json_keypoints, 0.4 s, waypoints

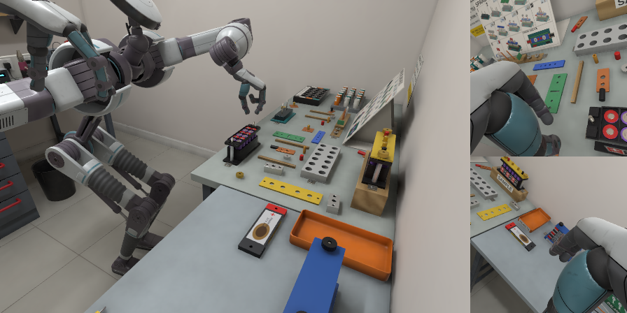R 340 -542 1161, 1 0 -100, 100 1 1, 119, tips 21 -14 152, 30 130 154, 6 130 155. L 600 81 925, 0 -1 -100, -95 -32 0, 7, tips 22 -38 153, 24 -77 154, 8 -54 92. Base. Camera 733 -971 1296, -16 86 -49, 98 20 2
{"right": {"points": [339.4, -542.6, 1281.2, 270.8, -543.0, 1160.7, 409.8, -541.6, 1161.7], "thumb": [21.3, -13.6, 151.9], "index": [29.9, 129.6, 153.6], "middle": [5.7, 130.3, 154.5]}, "left": {"points": [599.7, 82.8, 1045.1, 587.4, 77.0, 925.1, 613.0, 85.7, 925.1], "thumb": [21.7, -38.4, 152.7], "index": [23.6, -77.2, 154.3], "middle": [8.1, -54.3, 92.0]}, "base": [0.0, 0.0, 0.000]}

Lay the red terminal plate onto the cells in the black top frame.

{"right": {"points": [339.7, -542.2, 1280.8, 271.0, -542.7, 1160.3, 410.0, -541.4, 1161.3], "thumb": [21.2, -13.5, 151.9], "index": [30.0, 129.5, 153.6]}, "left": {"points": [603.1, 122.9, 1032.4, 591.3, 114.9, 912.4, 616.0, 131.5, 912.5], "thumb": [21.7, -36.6, 153.6], "index": [23.7, -79.8, 155.2], "middle": [8.3, -54.3, 92.6]}, "base": [0.0, 0.2, 0.000]}
